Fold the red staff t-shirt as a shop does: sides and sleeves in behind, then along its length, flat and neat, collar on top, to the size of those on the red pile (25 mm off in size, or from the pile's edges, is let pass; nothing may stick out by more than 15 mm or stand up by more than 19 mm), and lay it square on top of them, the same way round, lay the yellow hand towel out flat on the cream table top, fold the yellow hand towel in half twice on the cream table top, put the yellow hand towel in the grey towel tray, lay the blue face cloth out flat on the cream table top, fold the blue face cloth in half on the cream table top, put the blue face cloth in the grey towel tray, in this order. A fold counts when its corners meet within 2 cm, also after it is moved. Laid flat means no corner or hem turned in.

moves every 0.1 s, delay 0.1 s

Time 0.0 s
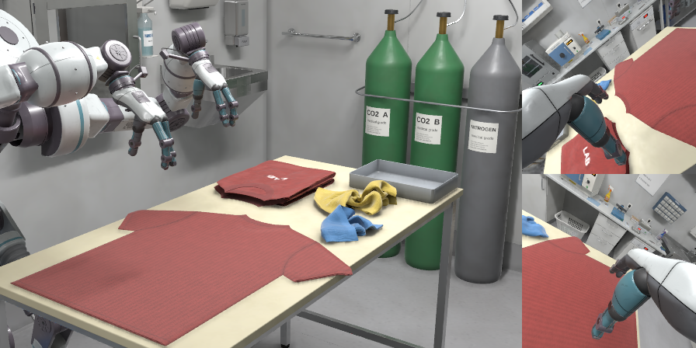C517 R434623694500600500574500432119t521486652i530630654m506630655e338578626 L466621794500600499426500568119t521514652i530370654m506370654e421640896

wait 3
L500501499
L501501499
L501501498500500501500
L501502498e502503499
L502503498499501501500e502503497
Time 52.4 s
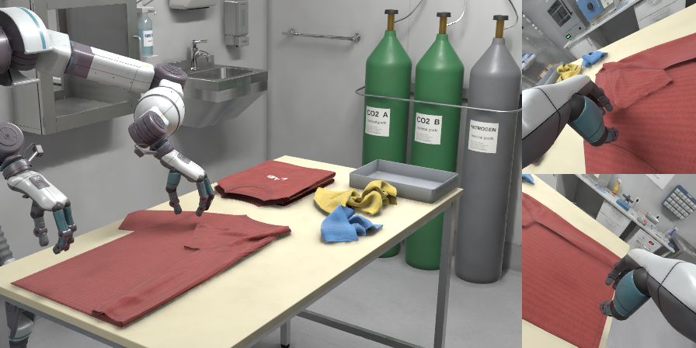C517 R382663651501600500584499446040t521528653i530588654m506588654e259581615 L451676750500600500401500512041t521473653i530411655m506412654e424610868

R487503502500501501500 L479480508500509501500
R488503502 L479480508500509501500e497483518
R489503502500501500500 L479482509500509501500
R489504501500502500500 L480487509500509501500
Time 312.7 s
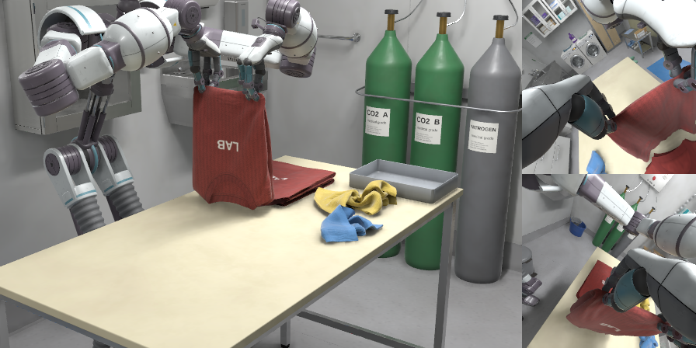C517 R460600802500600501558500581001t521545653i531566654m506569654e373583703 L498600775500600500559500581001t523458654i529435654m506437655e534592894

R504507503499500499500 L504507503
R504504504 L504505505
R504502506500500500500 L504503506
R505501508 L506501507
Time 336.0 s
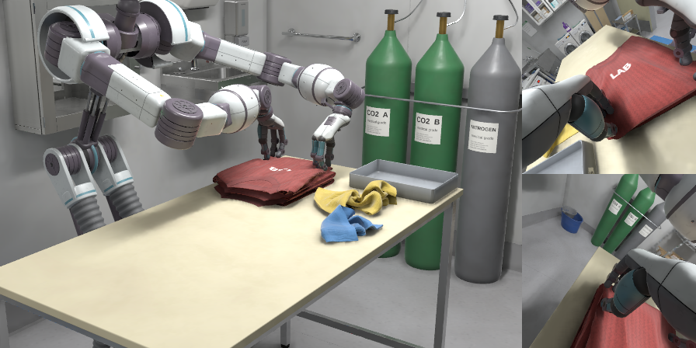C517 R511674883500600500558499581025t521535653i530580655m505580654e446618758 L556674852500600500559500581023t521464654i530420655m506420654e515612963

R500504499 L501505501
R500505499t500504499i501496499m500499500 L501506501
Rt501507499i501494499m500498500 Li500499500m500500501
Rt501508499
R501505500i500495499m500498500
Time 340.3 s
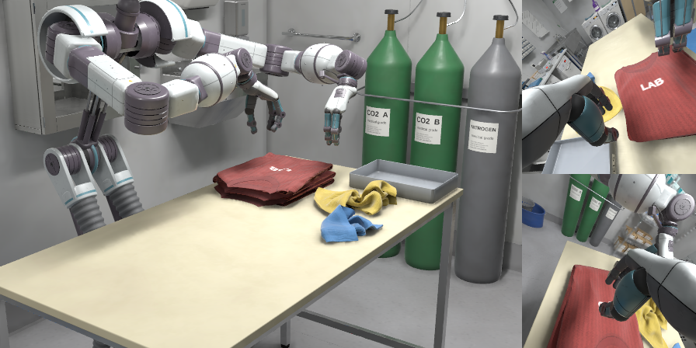C517 R503641845500600501584499554045t521525653i530590654m506591654e426601730 L564649847499600501529499596044t521474654i530410655m506409655e517604964

R506498466499511500500 L511493493499486499500
R509498464500511500500 L511492493500485500500
R513498461500512500500e484495488 L511492492500485500500
R516499458499513500500e486494489 L511493492500485499500
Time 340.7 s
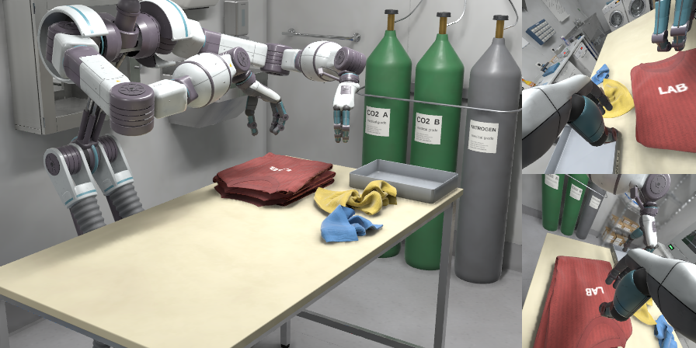C517 R505639830500600501592500539045t521525653i530590654m506591654e418601724 L569646844499600500507500600044t521474654i530410655m506409655e517603964

R518498457499513500500e487495491 L511493492500486499500
R519498457500514500500e488496492 L511493493500486499500
R521499457500514500500e490496494 L511494493499486500500
R522500457499513500500e493497495 L510494494499487500500
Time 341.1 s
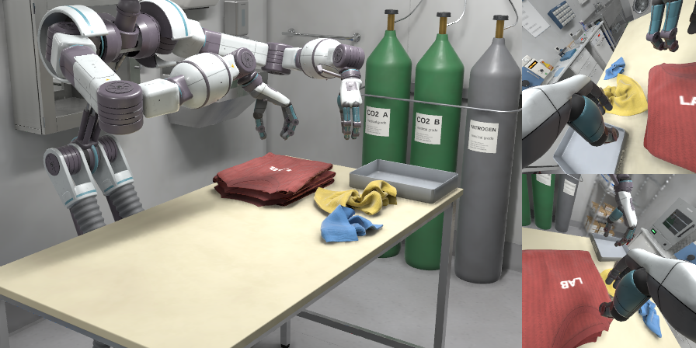C517 R513638812500600501598500520045t521525653i530590654m506591654e412598719 L574642840500600501485499599044t521474654i530410655m506409655e518602963

R522498458499513500500e495496496 L510493494500488499500
R521500460500512500500e496498497 L509495494500488499500
R521498462499511499500e498497499 L509494494500489499500
R520499466499511499500e500498500 L507495495500491500500
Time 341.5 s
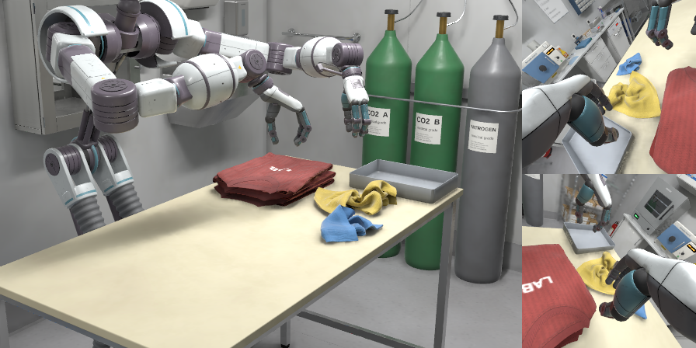C517 R523638793499600501600501501045t521525653i530590654m506591654e409597718 L579640838500600500466500594044t521474654i530410655m506409655e519602962

R518499470500510499500e501498500 L506495496500492500500
R515500475500508500500 L505497497500493499500
R513499479499506500500 L504497497500494499500
R509499486499504499500 L503498498500496500500
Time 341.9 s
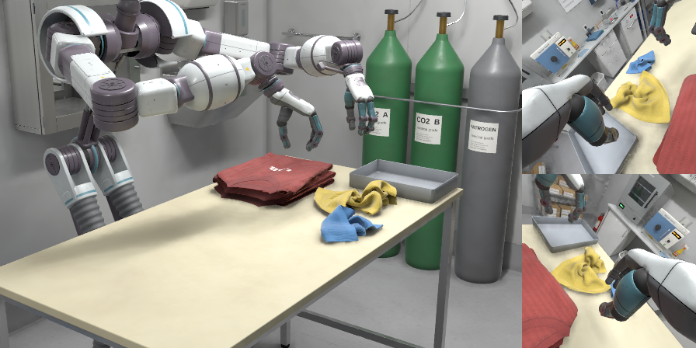C517 R531638779499600501599501485045t521525653i530590654m506591654e410596718 L582638836500600500454500589044t521474654i530410655m506409655e521602959

R505500491499503499500 L502499499500498500500
hold
R501500499500500500500
hold
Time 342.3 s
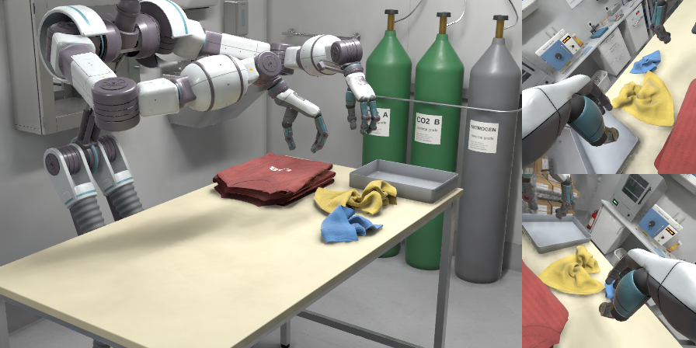C517 R533638775500600500598500481045t521525653i530590654m506591654e410596718 L582637835500600500451500587044t521474654i530410655m506409655e521602959

hold
R501501500500499500500t500502500m500498500 L499502500500501500500t500496500i500504500m500503500
R502503499500498500500t500505500i500496500m500495500 L498503499500503500500i500503499m500501499
R504505498500496500500 L496505498500505500500t501491499i500506499m500503499
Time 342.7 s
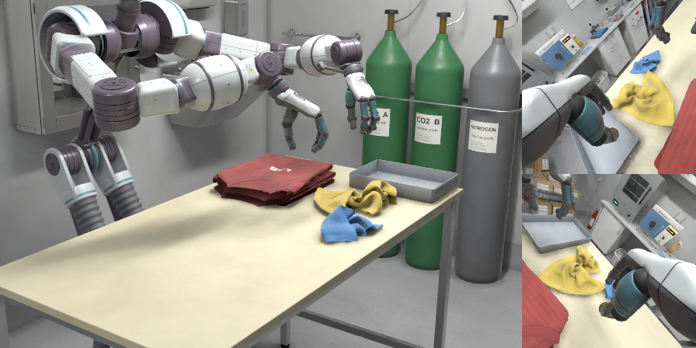C517 R534638775500600500598500482045t521525653i530590654m506591654e410596718 L582638835500600500452500588043t521473654i530410655m506410655e521602959

R506507498500495500500t500501500i500501500m500499500 L495507497500507500500t500499500i500501500m500501500
R508510497500494500500t500506499i500498499m500498499 L493509497500509500500t500496499i500503500m500502500
R509511496500492500500t500499500i500501500m500499500 L492510497500511500500t500503500i500499500
R510513495500491500500t500504500i500496500m500498500 L490512496500512500500
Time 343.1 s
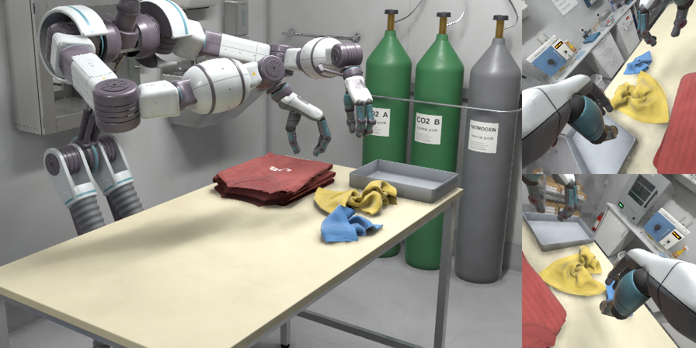C517 R536641774500600500599500489037t521530653i530588654m506587654e411597719 L580640834500600500461500592034t521468653i530415655m506412654e520603959

R512514495500490500500t501509498i500493499m500497499 L489513495500514501500e501503497
R513515495500489500500t501512498i500491499m500496499e504502503 L488515494500515501500
R514515494500489499500t500495501i500502501m500502501e504502503 L488515494500515500500
R514515494500489499500t499491502m500503501 L487515494500516500500
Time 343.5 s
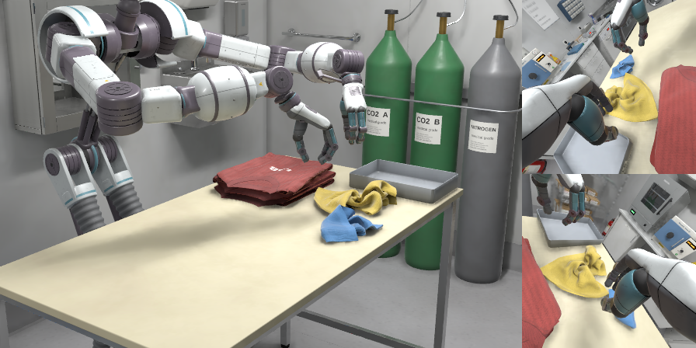C517 R541647772499600500600501505023t522539651i530581653m506583653e413599720 L575646832500600500481500598036t521470653i530414654m506413654e521605957

R513518494500489500500 L487517495500517501500
R514515494500488500500 L488515494500517501500
R514516495500488500500 L487516494500516501500
R514517494500489499500 L487516494500516500500
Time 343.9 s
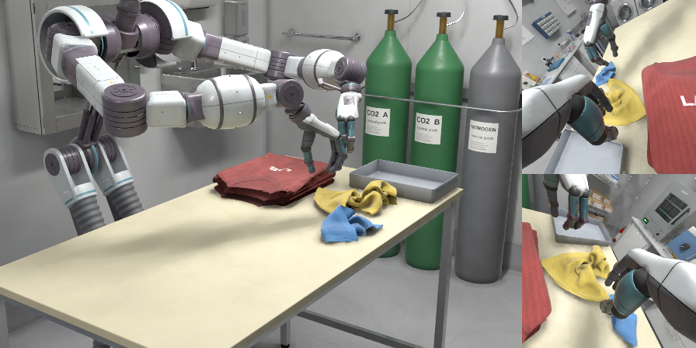C517 R547653770500600500598501522035t521530653i530586655m506586654e416601722 L570653830500600500506500600036t521470653i530414654m506413654e521609953

R513516494500489499500 L487515494500516500500
R512515495500489500500 L488514494500515500500
R512514495500490500500 L489514496500514501500
R511513496500491500500 L490513496500513501500
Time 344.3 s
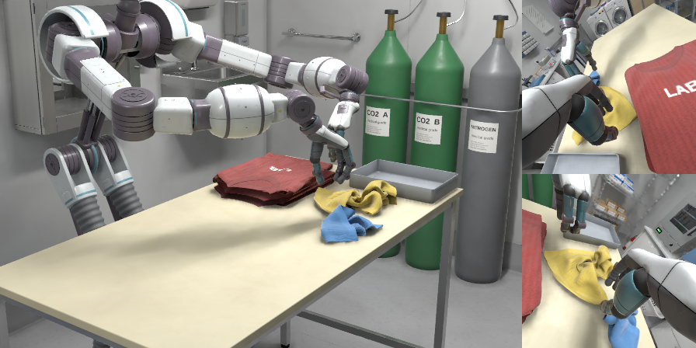C517 R553660767500600500592500538035t521530653i530586655m506586654e421605727 L564659827501600500529500596036t521470653i530414654m506413654e522613949

R510512496500492500500 L492511496501511500500
R508510497500493500500 L492509496501510500500
R506508497500494500500 L493507497500508500500
R504505498500496500500 L495505498500505500500
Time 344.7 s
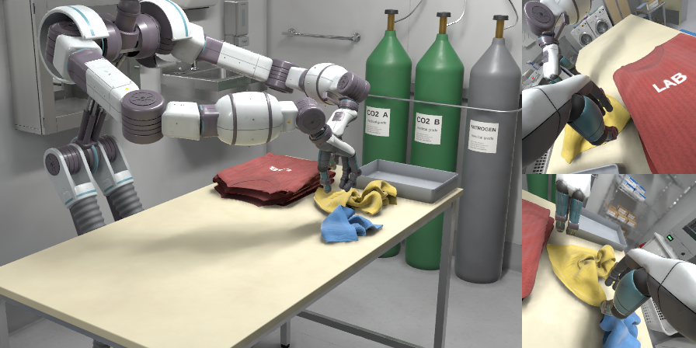C517 R558666766500600500587500550035t521530653i530586655m506586654e426608731 L560665825500600500546500589036t521470653i530414654m506413654e522616944

R503503499500498500500 L497504499500503500500
Re502497501 L499502500500502500500
hold
hold
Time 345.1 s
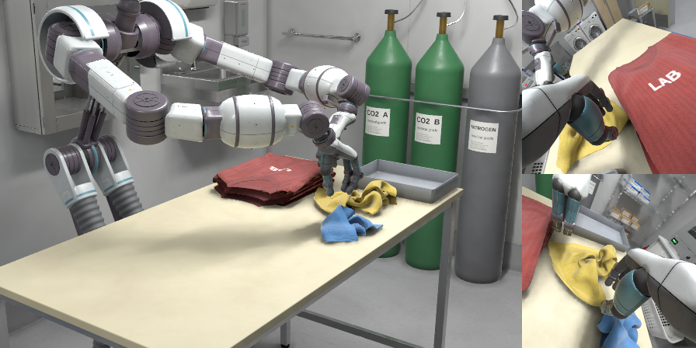C517 R559667765500600500585500553035t521530653i530586655m506586654e428608733 L559666825500600500551500586036t521470653i530414654m506413654e522617943

hold
R500502500 L500502499
R500505500 L500505499
R500509500 L499510499
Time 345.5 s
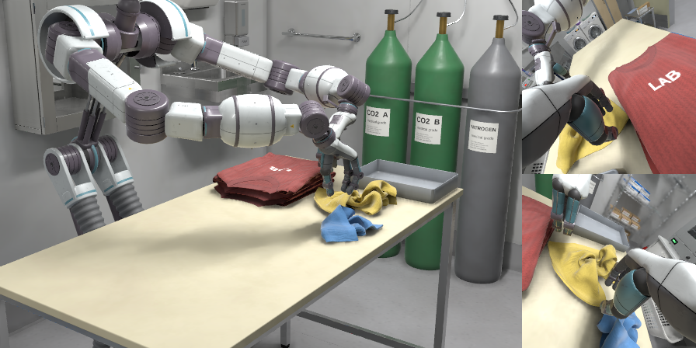C517 R559667765500600500585500553035t521530653i530586655m506586654e427608733 L559666825500600500551500586036t521470653i530414654m506413654e522617942

R500512499 L499513499
R500515499 L498516498e500503498
R500517499 L498518498
R500517500500499499500 L499518498
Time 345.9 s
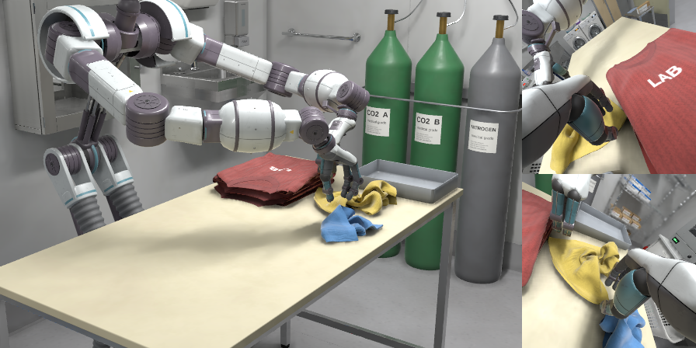C517 R559672765500600500585500553035t521530653i530586655m506586654e427610734 L558672824500600500551500586036t521470653i530414654m506413654e522619942

R501516500 L499518498
R500515499 L498516498
R500514499 L498514498
R500510500 L499511499
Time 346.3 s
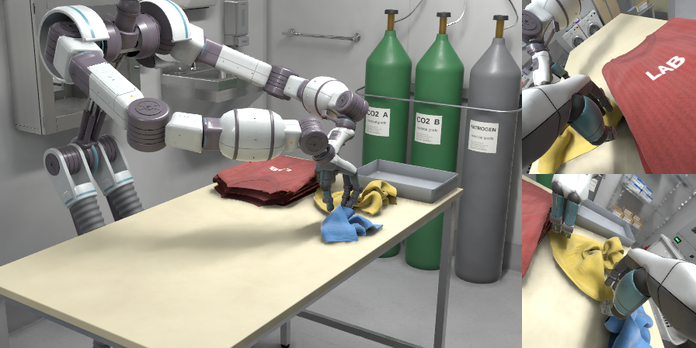C517 R559680765501600500584499554035t521530653i530586655m506586654e427614736 L558680823500600500551500586036t521470653i530414654m506413654e521622941

R500506500 L499507499
R500503499
L500501500
hold
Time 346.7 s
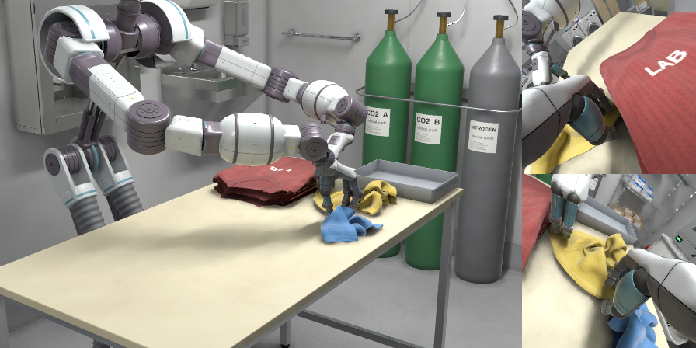C517 R559683764501600500584499554035t521530653i530586655m506586654e428616737 L557683823500600500551500586036t521470653i530414654m506413654e520623940

L500500500
hold
R500501501 L500501500500500501500
R499501501499501501500
R499502501 L500502500
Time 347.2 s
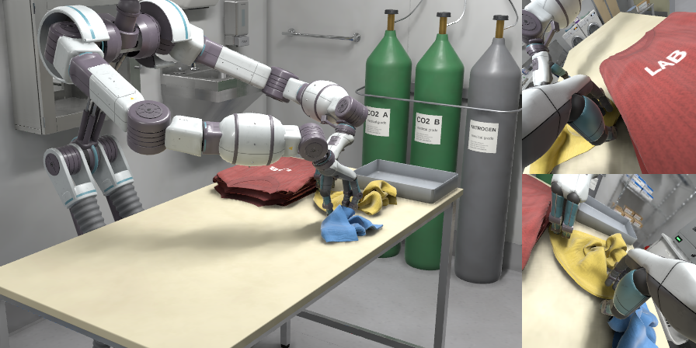C517 R559683765500600500584500554035t521530653i530586655m506586654e428616737 L557683823499600500551500586036t521470653i530414654m506413654e520623940

R500502500 L501503501
R500503500 L500504501
R500502500 L500503500
R500502500 L500502499
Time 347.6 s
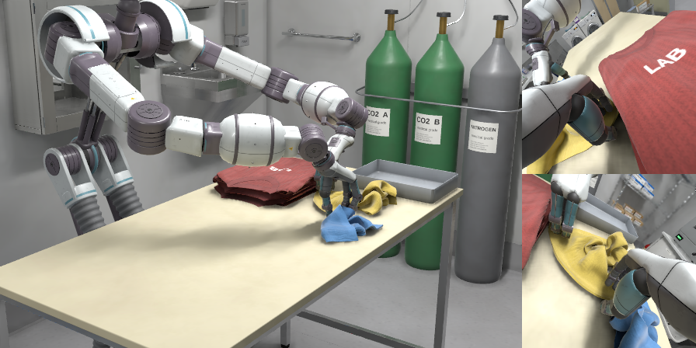C517 R559684765500600499585501553035t521530653i530586655m506586654e428616737 L557684823499600500551500586036t521470653i530414654m506413654e520624940

R500503500 L500503500
R500503500 L500504500
R501503500
R501503500 Li500500501m500500501
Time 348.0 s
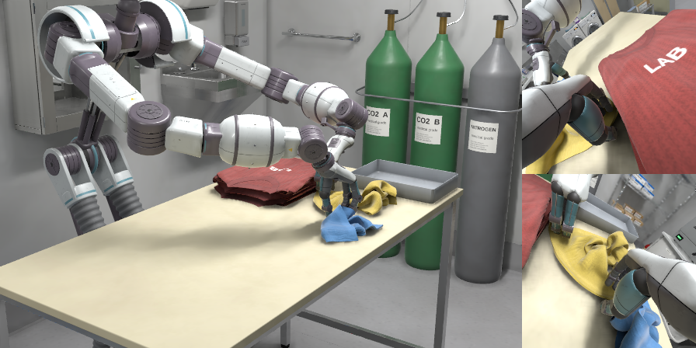C517 R559685765500600499585500553035t521530653i530586655m506586654e428617737 L557685823499600500551501586036t521470653i530414654m506414654e520624940

Ri500501500
Li500499501
Rm500501500
R500502500
hold
Rt500502500i500499500m500499500 Lt500499500i500503500m500502500
R501502501t500505500i500496500m500496500 L500503499t500495500i500506500m500505500
R502502501t500505500m500496500 Li500507500m500505500
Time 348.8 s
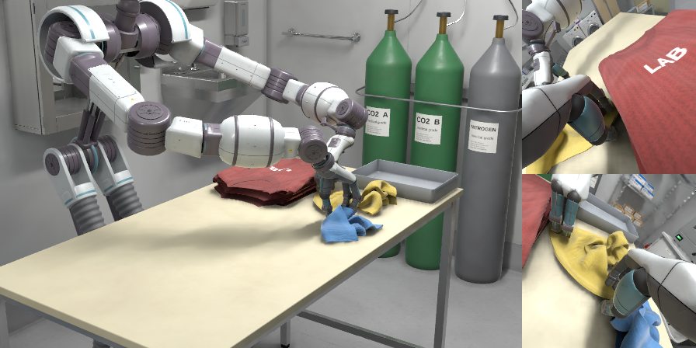C517 R559685765500600499585500553035t521530653i530586654m506586654e428617737 L557685823499600499551501586035t521470653i530415655m506415654e520624940

R503502501t500505500i500496500m500496500 L500503498t500496500i500507499m500505500
R502502502t500504500i500496500m500496500 L499503498t500496500i500507499m500505500
R502502502t500504500i500496500m500496500 L499502498i500506500m500505500
R502503502t500504500i500496500m500496500 L500502498t500496500m500505500
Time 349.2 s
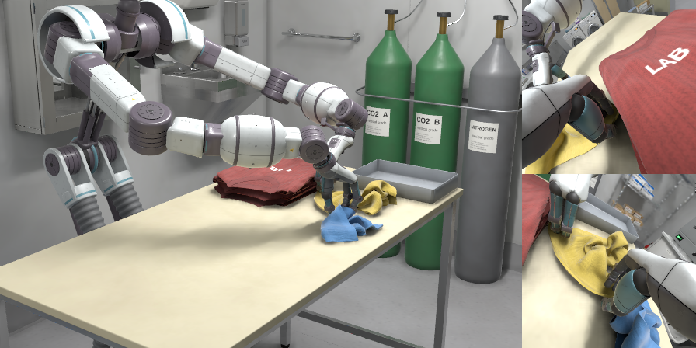C517 R560685765500600499585500553023t521537653i530580654m506581654e428617738 L557685822499600499551501586022t522465653i530423654m506421654e520624939

R502503502t500504500i500496500m500496500 L500503498t500496500i500505500m500505500
R502502502t500504500i500496500m500496500 L499503498t500495500i500506500m500505500
R502502501t500504500i500496501m500496501 L499503498t499495500i500506500m500505500
R502503501t500505500i500496501m500496501 L499503497t499494500i500506500m500506500
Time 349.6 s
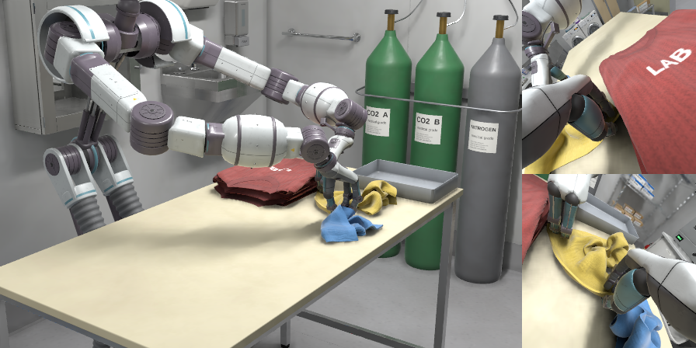C517 R561685766500600499585500553013t522541653i530575654m506575654e429617739 L556685821499600500551501586013t522462654i530429655m506426655e520625938

R502503501t500505500i500495500m500495500 Lt499494500i500506500m500506500
R502503501t500506500i500493500m500494500 L500503498t500494500i500506500m500506500
Rt500507499i500493499m500494499 Lt500493500m500506500
Rt500506499i500492499m500494500 Lt500497499m500506499
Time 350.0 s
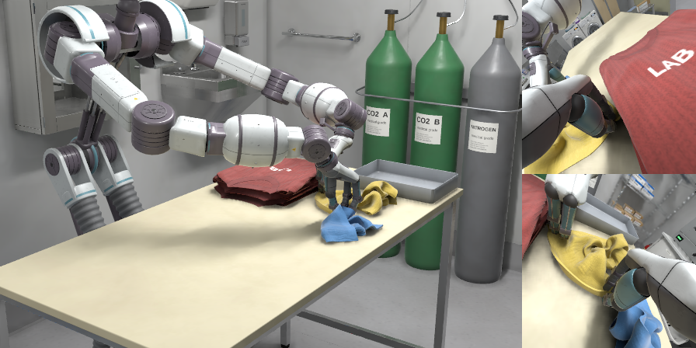C517 R561685767500600499585500553005t522544654i530570655m506570655e430617740 L556685820499600500551501586002t522457654i530436655m506433655e520625938

Rt500503499i500492499m500494500 Lt500492498i500504499m500502499
R500503500i500498499m500494499 Lt501485496i500509497m500504498
Rt499508498i500495498m500497498 Lt502479493i499512495m500505497
Rt500516496i499492497m501496498 Lt502479493i499513495
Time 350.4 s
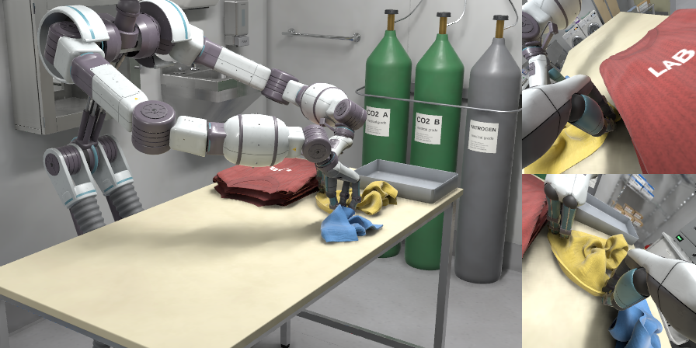C517 R562685767500600499585500553001t522543655i530564655m506565655e430617740 L556685820499600500551501586000t521455654i530437655m506436655e520625938

Rt501522493i499489496m501495497 Lm501505498
Rt501524492i499488495m501494497
L500502499
hold
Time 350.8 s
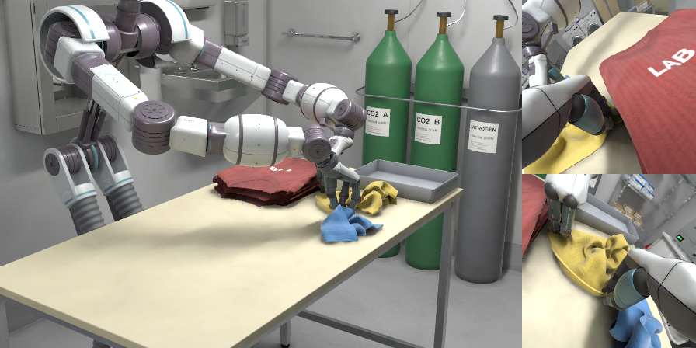C517 R562685767500600499585500553000t522545654i530564655m506565655e430617740 L556685820499600500551500586000t519450653i530439654m506440653e520625938

hold
hold
R500500500 L501499499
R500497500 L501496499
R500491501 L501491498
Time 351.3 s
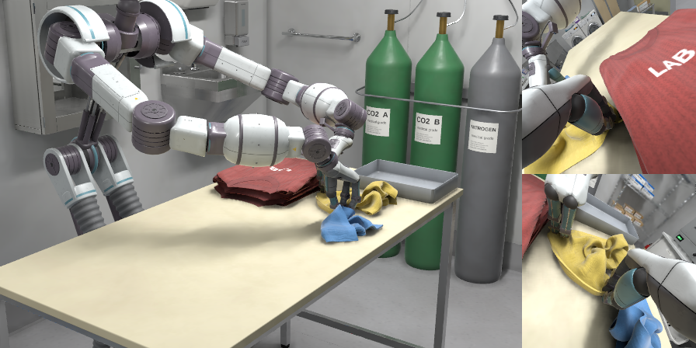C517 R562685767500600499585500553000t522547654i530565656m506564655e430617740 L556685820499600500551500586000t519450653i530439654m506440653e520625937

R500486501501500500500 L501486497501501499500
R500483501 L501483497
R499483501 L501483497500500500500
R500481502 L502481495
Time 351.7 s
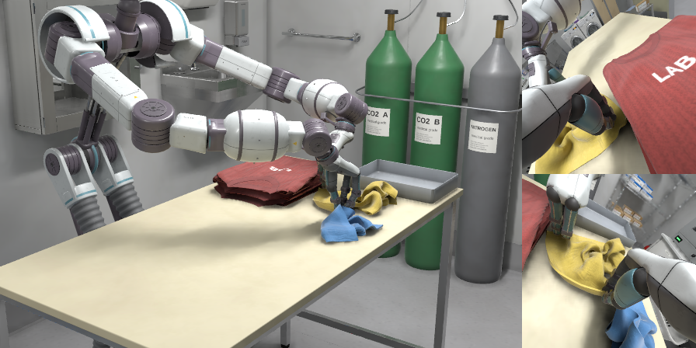C517 R562680767500600500585500553000t522547654i530565656m506564654e430615738 L557679819500600501552499586000t519450653i530439654m506440653e521623937

R500479502 L503479494
R500477503e501487495 L503478493t503494498i500504498m500498500
R500477502e501486495 L504478492i500501499
R500481502 L503481493t503492498i499503498m500500499
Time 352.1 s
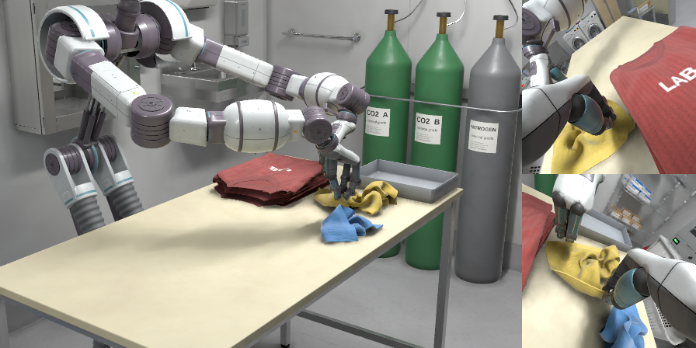C517 R562669768500600500585500553000t522547654i530565656m506564654e430609736 L558669816500600500551500586000t520450653i530438655m506438654e524619934

R499489502 L502488495t503491497i499505497
R500494501 L502494498t502499499i500501499m500499500
Lm500499501
L500501500t501499500i500501500
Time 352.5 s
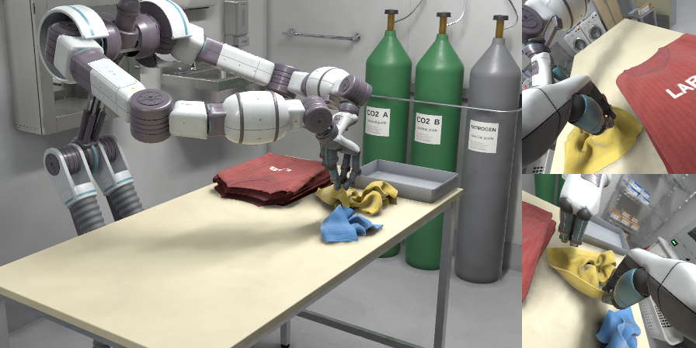C517 R561664769500600500585500553000t522547654i530565656m506564654e430607735 L559664814500600500551500586000t520449652i530436654m506437653e524618932

Lt501499500
L500500500i500501500
L500501501t501504500i500495500m500495500
R500500500 L500502502499500501500t501514501i501486501m500489500
L499504504498499501500t501520501i501482501m500485500
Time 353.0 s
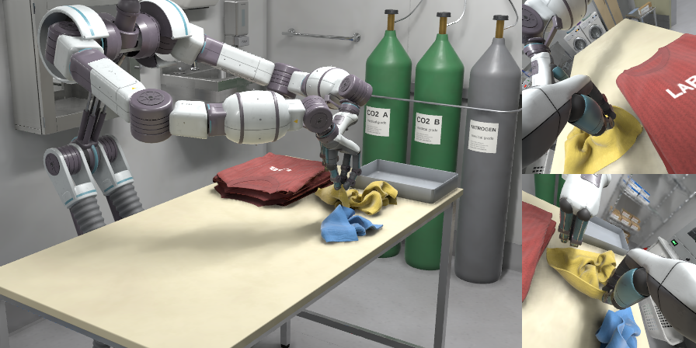C517 R561664769500600500585500553000t522547654i530565656m506564654e430607735 L559664814500600500551500586000t520450652i530435655m506435654e524618932

L499506506498498501500t500517500i500484500m500482500
L499507507498498501500t500509500i499490499
L499508508497499502500t501503500
L498510508497499502500
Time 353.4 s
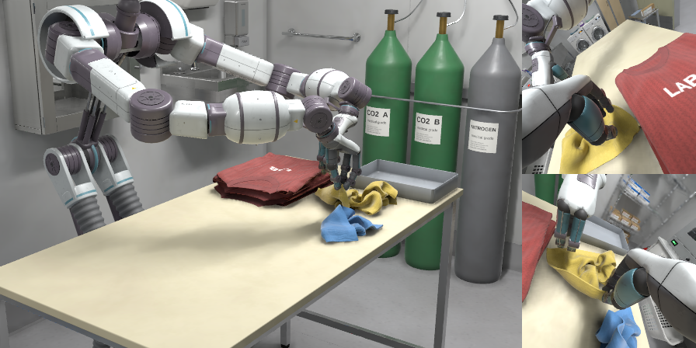C517 R561664769500600500585500553000t522547654i530565656m506564654e430607735 L558667817498600497549504587035t521470653i530415655m506415654e522620937

L499510508497498501500e496502513
L499510508497498501500
L500510507497498502500
L499510506
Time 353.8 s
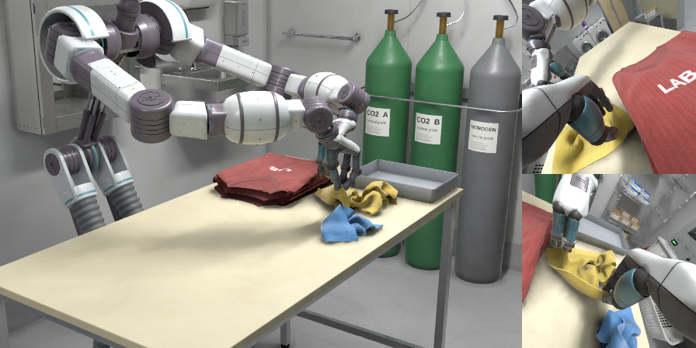C517 R561665769500600500585500553000t522547654i530565656m506564654e430608735 L558671820496600493547508588037t522471653i530414654m506414654e521621941

L499511505
L500510504499500500500
L500511503
L499512503500500500500
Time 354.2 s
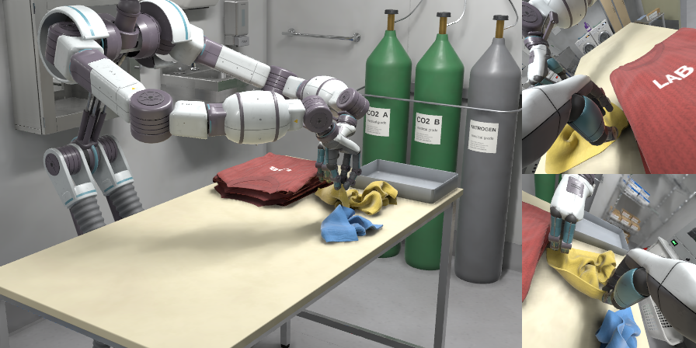C517 R561664769500600500585500553000t522547654i530565656m506564654e430608735 L557675821495599491546511588037t522471653i530413654m506414654e519623943

L500512502
L500512502
L500511501
L500509501
